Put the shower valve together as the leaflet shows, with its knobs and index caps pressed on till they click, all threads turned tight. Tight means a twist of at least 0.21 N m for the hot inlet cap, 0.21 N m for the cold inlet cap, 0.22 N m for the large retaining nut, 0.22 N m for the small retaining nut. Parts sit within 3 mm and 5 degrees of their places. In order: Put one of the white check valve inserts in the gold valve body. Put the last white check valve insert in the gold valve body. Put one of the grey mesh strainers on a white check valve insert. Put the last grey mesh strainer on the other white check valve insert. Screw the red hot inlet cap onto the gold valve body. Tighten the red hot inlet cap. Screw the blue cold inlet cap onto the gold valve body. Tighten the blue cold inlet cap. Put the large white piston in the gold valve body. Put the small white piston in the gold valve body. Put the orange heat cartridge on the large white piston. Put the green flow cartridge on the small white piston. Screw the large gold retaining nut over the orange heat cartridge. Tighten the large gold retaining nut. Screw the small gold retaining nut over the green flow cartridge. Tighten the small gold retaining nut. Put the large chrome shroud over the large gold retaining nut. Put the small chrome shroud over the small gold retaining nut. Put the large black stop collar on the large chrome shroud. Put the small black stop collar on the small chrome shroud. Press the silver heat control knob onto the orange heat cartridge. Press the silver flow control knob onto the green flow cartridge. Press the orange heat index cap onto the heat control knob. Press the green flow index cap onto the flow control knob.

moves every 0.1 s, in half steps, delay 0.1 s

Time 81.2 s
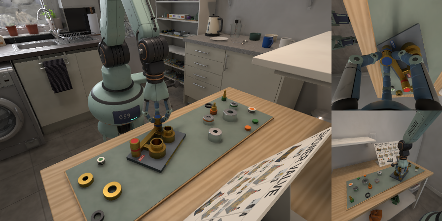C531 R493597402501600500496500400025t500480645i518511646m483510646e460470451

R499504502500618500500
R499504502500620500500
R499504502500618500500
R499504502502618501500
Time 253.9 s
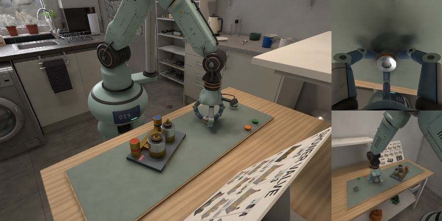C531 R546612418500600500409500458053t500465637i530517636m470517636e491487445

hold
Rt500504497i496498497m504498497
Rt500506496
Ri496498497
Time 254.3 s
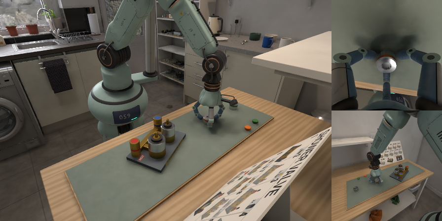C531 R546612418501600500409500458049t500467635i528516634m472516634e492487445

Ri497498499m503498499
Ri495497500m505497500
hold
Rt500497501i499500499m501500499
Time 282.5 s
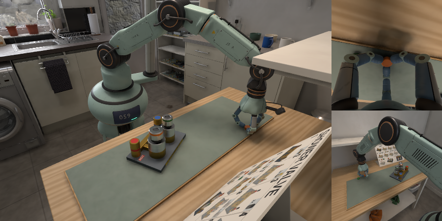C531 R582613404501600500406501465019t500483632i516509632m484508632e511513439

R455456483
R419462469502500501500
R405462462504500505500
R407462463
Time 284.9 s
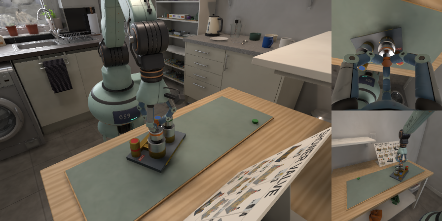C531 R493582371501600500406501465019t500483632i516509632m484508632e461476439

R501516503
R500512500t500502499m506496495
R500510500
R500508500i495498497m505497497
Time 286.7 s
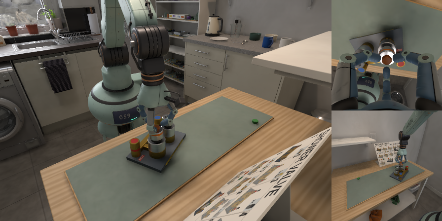C531 R493584371500600500407500465030t500478632i520511632m480511632e462476438

Rt500504500i495497500m505498500
Ri495497500m505498500
Rt500504500i495497500m505497500
Rt500504500i495497500m505497500
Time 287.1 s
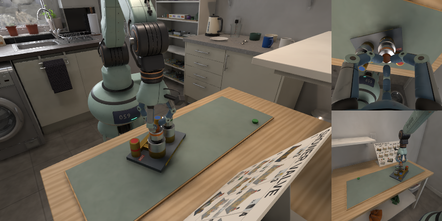C531 R493583371500600500407500465018t500483633i514508633m485509633e462476439

Rt500504500i495497500m505497500
Rt500504500i495497500m505497500
Rt500505500i495497500m505497500
Rt500505499i495497499m505497499
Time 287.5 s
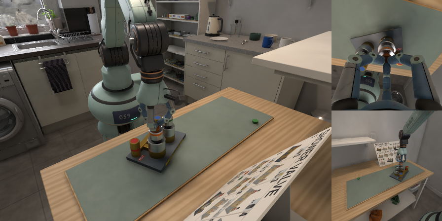C531 R493583371500600500407500465006t500488633i509505633m491505633e462476439

Rt500505499m505497499
Rt500505500m504498499
R500506500t500502499i496498497m504498497
R500512500t500503498i494497496m505497496
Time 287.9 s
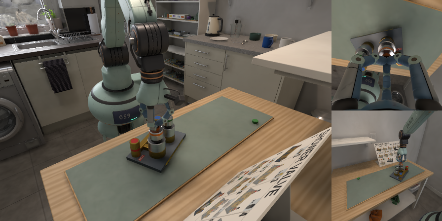C531 R493583371500600500406500465000t500492634i507504634m493504634e462476439

R500514500
R500514500
R502518501
R502518501
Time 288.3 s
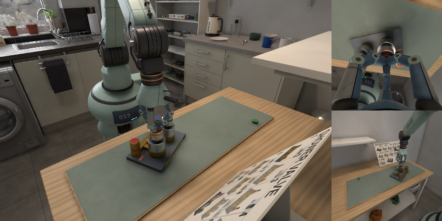C531 R493585370501600500406500465000t500493632i506503633m493503633e462477438

R502518501
Rt500507496i488494493m511494493
R502518501t500511492i483491487m517491487
Rt500513491i480489484m520489484
R502514501i481490484m518490484
R503494504t500505495i489494491m511494491
R511474506t500492500i504503498m496503498
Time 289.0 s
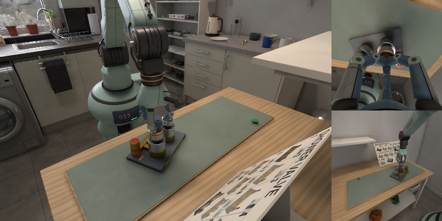C531 R493585370500600499407500465000t500494631i505503632m494503632e462477438

R546476520t500483501i515509501m485509501
R582494538t500483502i516510501m484510501
R599508545
R599514543
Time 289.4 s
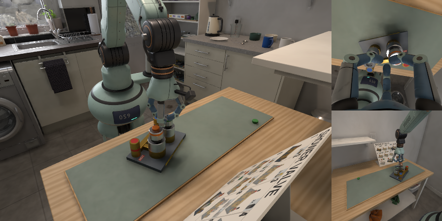C531 R503582375500600500407500464021t500480632i515509632m485509632e464476440

R597518544
R595524543
R595528543
R593528542
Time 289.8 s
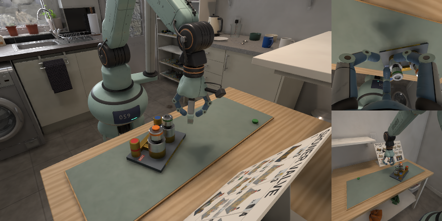C531 R525586385500600500406500465034t500475633i522513633m478513632e474479440

R595528543
R595530543
R595530543499500497500
R595530543
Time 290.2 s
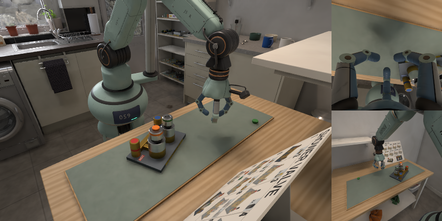C531 R546592394500600500406500465034t500475633i522513633m478513632e486486440

R595530543
R593530542
R595530543
R595532543
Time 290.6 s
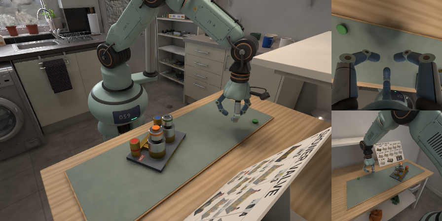C531 R567598403500600499406500465034t500475633i522513633m478513632e499496441

R596534541
R590534540
R571528533
R548518520
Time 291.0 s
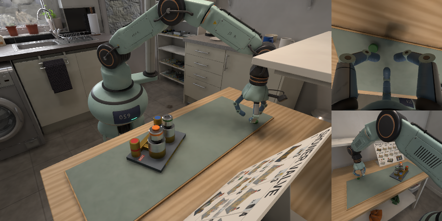C531 R587606413500600500406500465034t500475633i522513633m478513632e513510444

R524510510
hold
hold
hold
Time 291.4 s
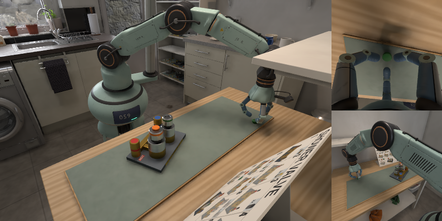C531 R594608416501600499406501465034t500475633i522513633m478513632e517516446

hold
R501514498
R501528498499500502500
R501526498
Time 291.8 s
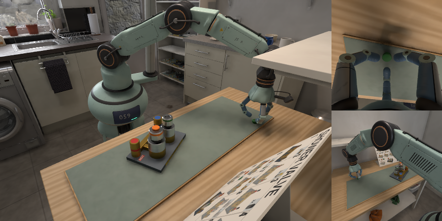C531 R594609416501600499406501465034t500475633i522513633m478513632e517517446

R500514500
R500504500
hold
Rt500506500i496497500m504498500
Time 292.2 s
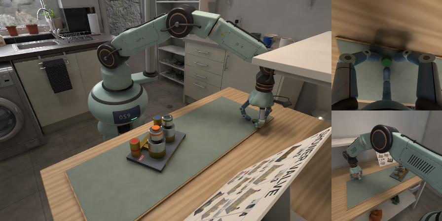C531 R594613416500600499406500465034t500475633i522513633m478513632e518519445

hold
Rt500506500i496497500m504498500
Rt500504500i495498500m504497500
Rt500503500i495498500m504497500
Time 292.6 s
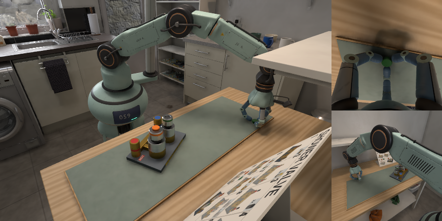C531 R594613416500600499406500465024t500481633i518510633m482511632e518519445

Rt500503500i495498500m504497500
Rt500499499i499499499m501499499
Rt500501498i496498497m504498497
Rt500504496i494496494m507497495
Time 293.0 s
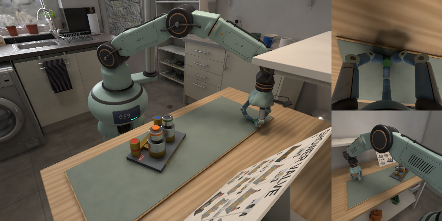C531 R594613416500600499406500465021t500482633i516509633m483509633e518519445

Ri493496495
hold
hold
R498480499
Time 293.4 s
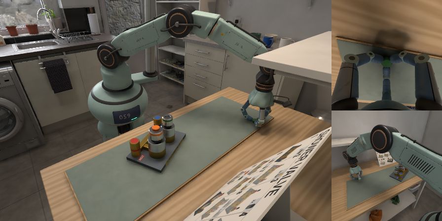C531 R594613416500600499406500465019t500483631i515508632m484509632e518519445

R488462496498500499500
R453458487500500500500
R416464474
R400466471502500501500
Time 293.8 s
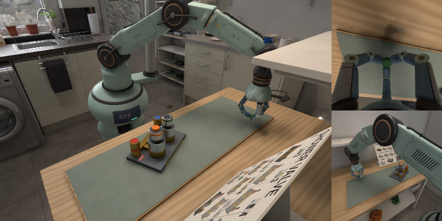C531 R587606414501600499406500465019t500483631i515508632m484509632e514512445

R400466471
R404468472
R402468471
R405466471
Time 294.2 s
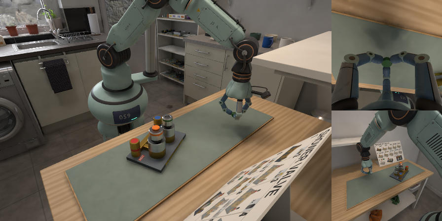C531 R565599407501600499407501465019t500483631i515508632m484509632e500495443

R405466471
R405468471
R405468471
R402468471
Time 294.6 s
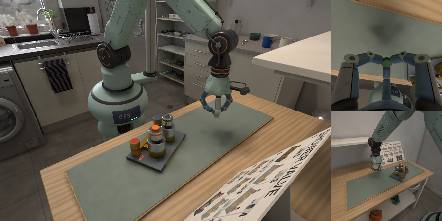C531 R544592400501600499406501465019t500483631i515508632m484509632e485484443

R402468471
R407468472
R407470472
R403476470
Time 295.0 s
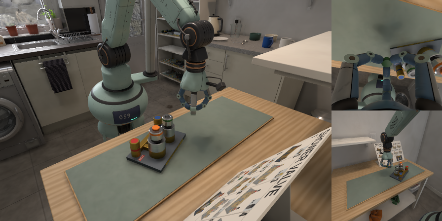C531 R523584394501600499406501465019t500483631i515508632m484509632e472476446

R408484472
R426496477
R449504485
R475504492t500503499i494497497m507496496
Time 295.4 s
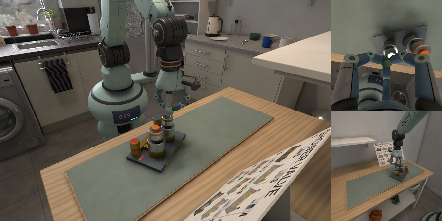C531 R505582389501600499406501465019t500483631i515508632m484509632e463472448

R495502497
hold
R500500500
R500502500
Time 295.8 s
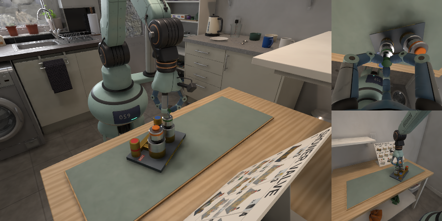C531 R503583388500600499407500464019t500482632i515508632m484508632e462472448

R500508500
R499514502
R499514502
R500512500
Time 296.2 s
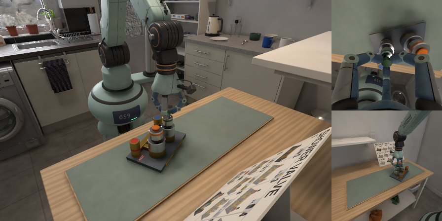C531 R503585388500600499407500465019t500482632i515508632m484508632e462472448

R500510500
R500508500t500503499i496498498m505498497
Rt500501499i498499499m502499499
Rt500499500i501501500m499501500
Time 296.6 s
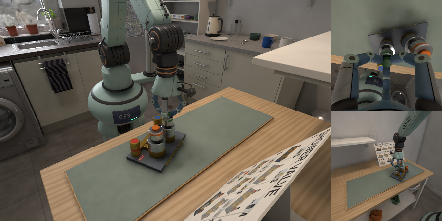C531 R503586388500600499407500465019t500482632i516508632m484508631e463472447

Rt500497500i502502500m497502500
Rt500495500i504503500m496502500
Ri503502500
Rt500497500
